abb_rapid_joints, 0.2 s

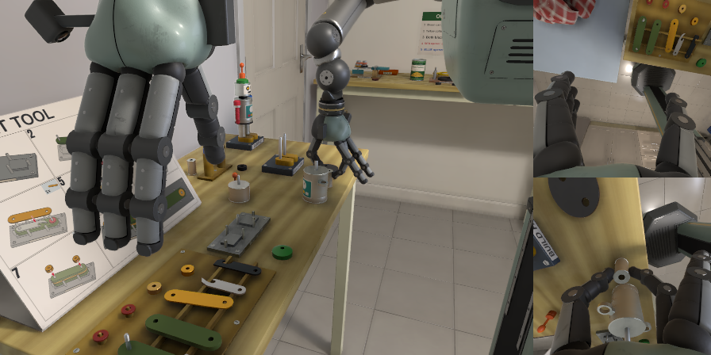R joints 88 53 -119 132 -68 -20 1, 331 -237 892, -1 -1 -100, -97 26 1, 18, tips 0 -20 145, 23 97 134, 0 16 146, -23 97 134. L joints 4 124 -3 129 -69 27 -138, 357 432 1147, 0 0 -100, 0 -100 0, 126, tips 0 76 145, 23 -74 147, 0 -74 147, -23 -74 147. Torso joints 818. Base. Camera 201 685 1269, 28 -88 -39, -96 -30 -1
T_ROB_R: MoveAbsJ [88.1,52.9,-118.6,132.3,-67.9,-20.5,0.9], vmax, fine, tool0;
T_ROB_R: g_MoveTo 17.9;
T_ROB_R: Set_thumb [0.0,-19.5,144.8];
T_ROB_R: Set_index [23.0,96.8,134.3];
T_ROB_R: Set_middle [0.0,16.1,146.3];
T_ROB_R: Set_ring [-23.0,96.7,134.3];
T_ROB_L: MoveAbsJ [4.4,123.6,-2.8,129.1,-68.9,26.9,-138.0], vmax, fine, tool0;
T_ROB_L: g_MoveTo 126.1;
T_ROB_L: Set_thumb [0.0,75.7,144.9];
T_ROB_L: Set_index [23.0,-74.0,146.6];
T_ROB_L: Set_middle [0.0,-74.0,146.6];
T_ROB_L: Set_ring [-23.0,-74.0,146.6];
Set_torso [818.2];
Set_base [0.0,0.0,0.0];

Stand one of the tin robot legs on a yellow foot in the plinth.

T_ROB_R: MoveAbsJ [89.6,53.6,-117.8,133.3,-69.2,-18.8,1.5], vmax, fine, tool0;
T_ROB_R: g_MoveTo 2.9;
T_ROB_R: Set_thumb [0.0,-8.9,141.0];
T_ROB_R: Set_index [23.0,91.3,138.3];
T_ROB_R: Set_middle [0.0,0.3,140.4];
T_ROB_R: Set_ring [-23.0,91.3,138.3];
Set_base [0.0,0.1,0.0];
